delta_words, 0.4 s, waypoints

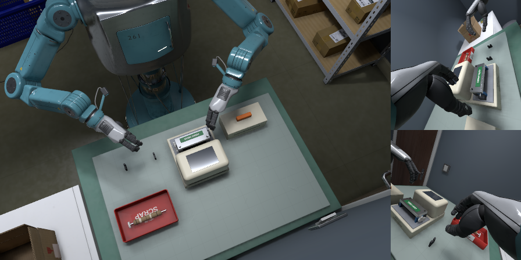R -214 1012 371, 51 86 -5, 56 -37 -74, 28, tips 15 25 125, 21 68 126, 4 68 125. L 59 1017 456, -7 97 -23, 45 24 86, 68, tips 15 0 125, 21 -83 126, 4 -82 126. Base. Camera 1187, -1 93 38, 100 1 0

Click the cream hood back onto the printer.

R right 0 open 1t500500500i500500500m500500500 L right 44 down 4 away 21 tipaway 3 ccw 16 tipleft 8 close 26t500484500i500513500m500512500 B500500500
